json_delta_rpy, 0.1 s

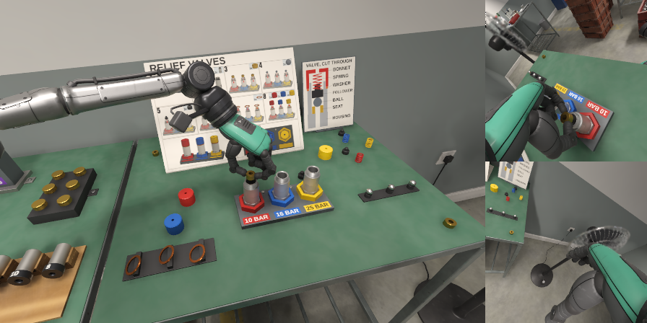R 327 -498 357, 0 1 -100, 100 1 0, 96, tips 15 -12 123, 21 106 124, 4 106 125, -13 107 122, -28 104 102. L 508 136 94, 0 1 -100, 0 100 1, 7, tips 18 -31 106, 18 -61 109, 6 -44 68, -10 -41 60, -22 -40 54. Base. Head 18 30. Camera 154 27 431, 74 26 -62, 30 -95 -5

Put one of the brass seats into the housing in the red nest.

{"left": {"position": {"x": 0.0, "y": 0.0, "z": -1.9}, "grip": 0.04}}
